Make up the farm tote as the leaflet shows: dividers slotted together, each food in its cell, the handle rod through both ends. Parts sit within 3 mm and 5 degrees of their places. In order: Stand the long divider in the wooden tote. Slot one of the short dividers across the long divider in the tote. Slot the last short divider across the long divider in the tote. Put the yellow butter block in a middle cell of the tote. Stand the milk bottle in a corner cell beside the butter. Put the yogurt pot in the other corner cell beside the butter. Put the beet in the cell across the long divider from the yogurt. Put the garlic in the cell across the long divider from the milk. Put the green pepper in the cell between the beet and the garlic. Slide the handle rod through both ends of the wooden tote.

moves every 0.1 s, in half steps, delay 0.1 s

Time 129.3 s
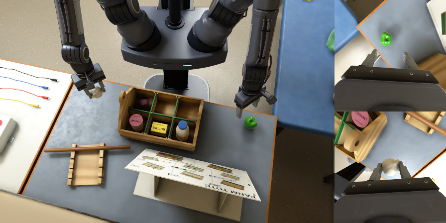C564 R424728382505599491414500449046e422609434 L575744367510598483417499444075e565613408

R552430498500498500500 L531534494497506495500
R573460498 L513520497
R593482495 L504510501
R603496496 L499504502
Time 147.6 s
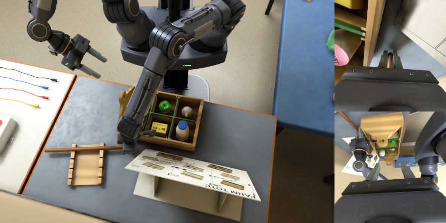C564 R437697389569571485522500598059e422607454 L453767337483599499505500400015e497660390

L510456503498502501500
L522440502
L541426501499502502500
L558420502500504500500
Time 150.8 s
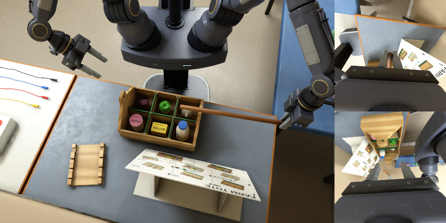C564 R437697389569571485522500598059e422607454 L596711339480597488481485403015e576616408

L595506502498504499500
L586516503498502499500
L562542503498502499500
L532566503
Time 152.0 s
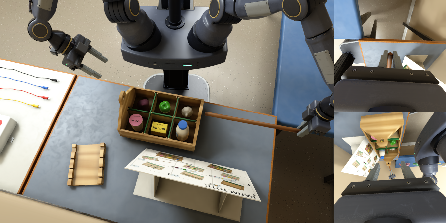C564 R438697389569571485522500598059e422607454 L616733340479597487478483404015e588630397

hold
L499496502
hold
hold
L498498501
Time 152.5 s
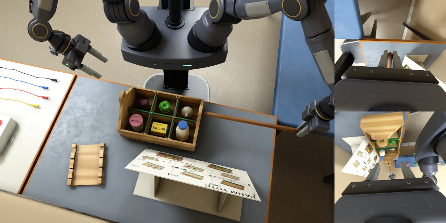C564 R438697389569571485522500598059e422607454 L616733340479597487478483404015e588630397

hold
L497498503
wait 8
L498498501499500502500
L497496503
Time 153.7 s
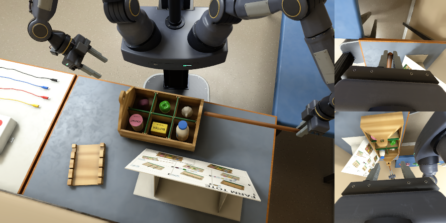C564 R438697389569571485522500598059e422607454 L615733340479597487478483404015e588629398

L495496505
L492496506
L491496504
L491496504
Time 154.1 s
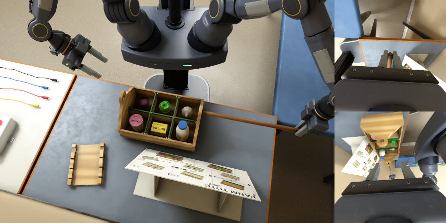C564 R438697389569571485522500598059e422607454 L614732341479597487478482404015e588628398

L491498504
L492500506
L492500506
L493498504
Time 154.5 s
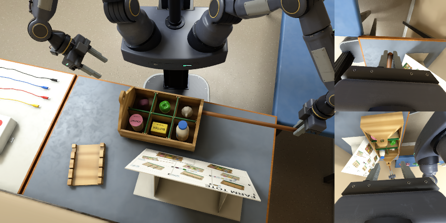C564 R437697389569571485522500598059e422607454 L612732341479597487478482404015e587628399

L493498502
hold
hold
hold
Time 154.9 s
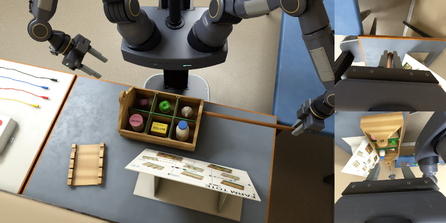C564 R437697389569571485522500598059e422607454 L611732341479597487478482404015e587627399

L491498504
L479498507
L464496511
L451496513
L436498515
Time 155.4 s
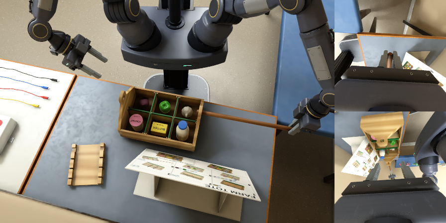C564 R438697389569571485522500598059e422607454 L606732343479597487478482404015e584624401

L429498517
L424498518
L426498519
L426498519501500502500
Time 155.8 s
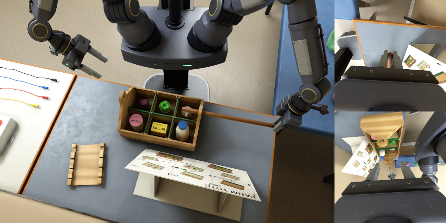C564 R437697389569571485522500598059e422607454 L590732346479597487478482404015e578619404

L426498519
L431498518
L437498516
L444498513
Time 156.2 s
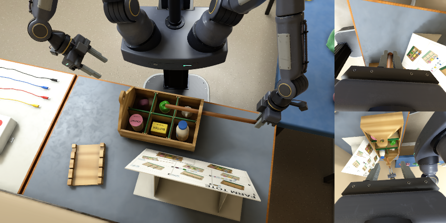C564 R437697389569571485522500598059e422607454 L576732349479597487478483404015e574616406

L446498514
L448498515
L451498513
L455498512
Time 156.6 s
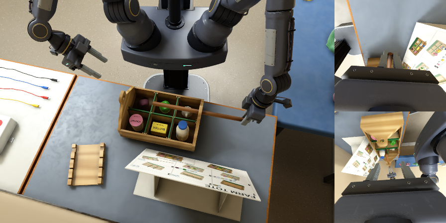C564 R437697389569571485522500598059e422607454 L563732352479597487478482404015e569614408

L457498511
L462498510
L464498509
L466500509
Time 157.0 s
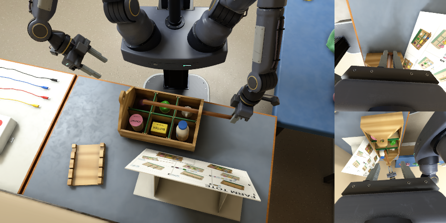C564 R437697389569571485522500598059e422607454 L555732354479597487478482404015e566613409

L470500510
L471498508
L471498508
L475498508
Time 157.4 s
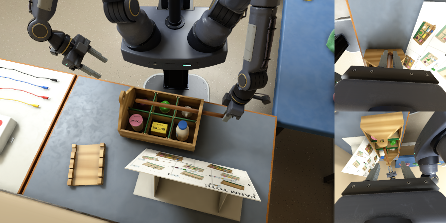C564 R437697389569571485522500598059e422607454 L548732355478597487478482404015e563612409

L478498506
L479498507
L479498507
L482498505
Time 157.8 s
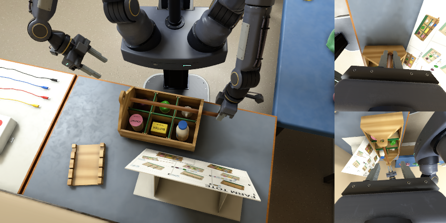C564 R437697389569571485522500598059e422607454 L543732357478597487478482404015e560612410

L484498506
L490498506
L495498505
hold
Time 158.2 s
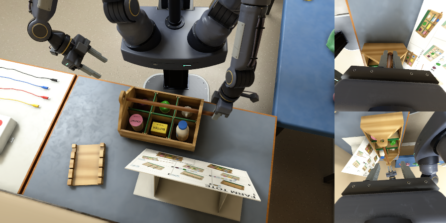C564 R437697389569571485522500598059e422607454 L539732357478597487478482404015e558611410

L499498502
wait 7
L499500502
L495500503499500502500
L493500504
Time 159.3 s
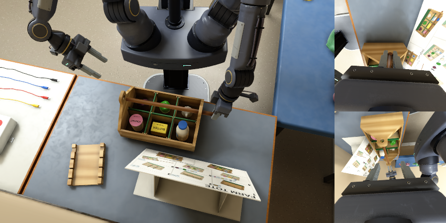C564 R437697389569571485522500598059e422607454 L539732357478597487478482404015e558611410

L493498504499500502500
L493498502
L493498502501500502500
L493500502
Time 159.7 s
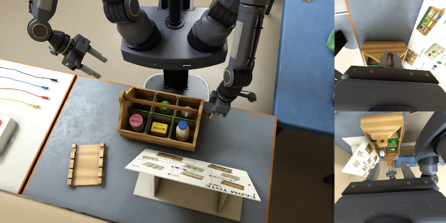C564 R437697389569571485522500598059e422607454 L537732358477597487479482404015e558611410

L495500503
L495498505
L493498504
L493498504
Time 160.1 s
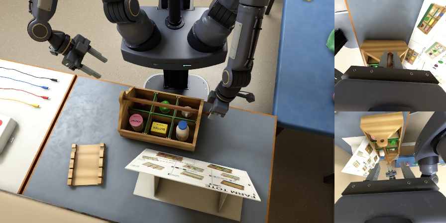C564 R437697389569571485522500598059e422607454 L536732358477596488478483404015e558611409

L493498504
L491498504
L491498504
L491498504
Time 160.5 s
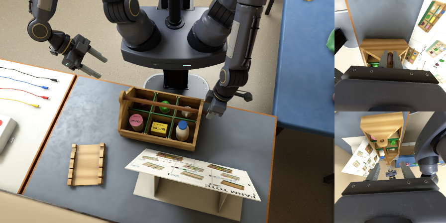C564 R437697389569571485522500598059e422607454 L534732359477597488479483404015e557611410

L491500504
L491500504
L493498504
L493498504
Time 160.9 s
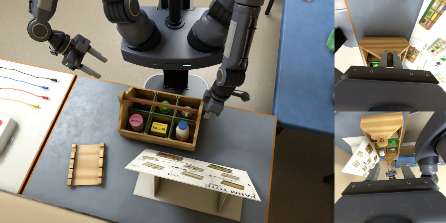C564 R437697389569571485522500598059e422607454 L531732359477596488479483404015e555611409

L493498504
L495500505
L497500503
L499498502
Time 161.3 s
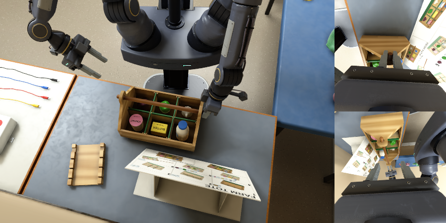C564 R437697389569571485522500598059e422607454 L530732359477597488479483404015e554611410

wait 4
L501500502
hold
hold
hold
L502500501498500499519
hold
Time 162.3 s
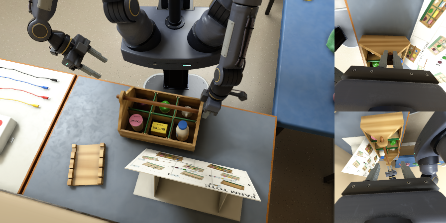C564 R437697389569571485522500598059e422607454 L530733359477596488479482404015e554611410

L501498502
hold
hold
hold
hold
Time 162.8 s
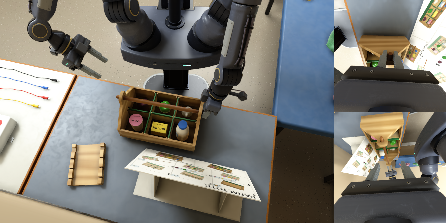C564 R437697389569571485522500598059e422607454 L530733359477596487479482404026e554611410

hold
L504498501
L510494501
L519486497
L531474494
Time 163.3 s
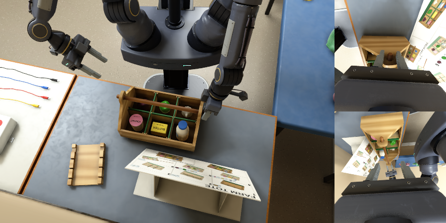C564 R437697389569571485522500598059e422607454 L531732359477596487479482404034e555611410

L539458494500500500526
L546442492
L548430491
L548428493
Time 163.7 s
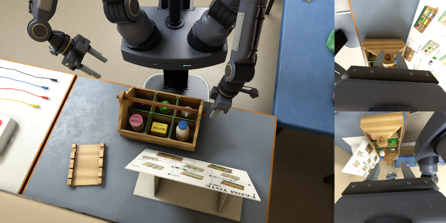C564 R437697389569571485522500598059e422607454 L538723357477596487479482404034e560608417

L543434493
L530452496
L518472497
hold
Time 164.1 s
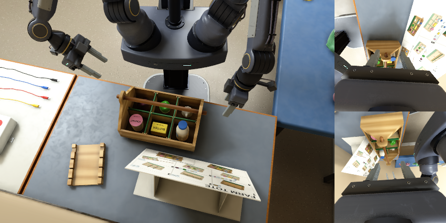C564 R437697389569571485522500598059e422607454 L547710356477596487479482404060e565606426

hold
hold
hold
L501498502
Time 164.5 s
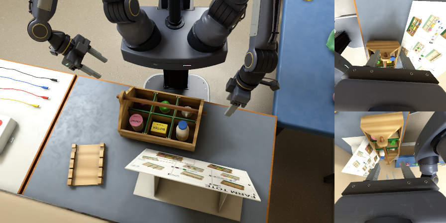C564 R437697389569571485522500598059e422607454 L548709355477596487479482404060e566606426

hold
L501498502
hold
hold
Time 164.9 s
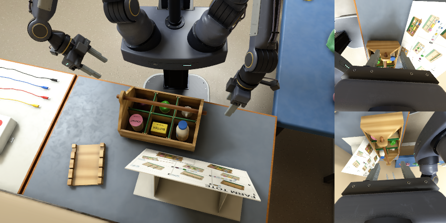C564 R437697389569571485522500598059e422607454 L548709355477597487479482404060e566606426

hold
hold
hold
hold
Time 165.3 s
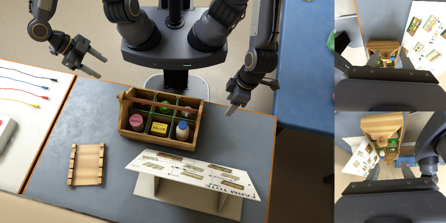C564 R437697389569571485522500598059e422607454 L548709355477597487479482404060e566606426

done
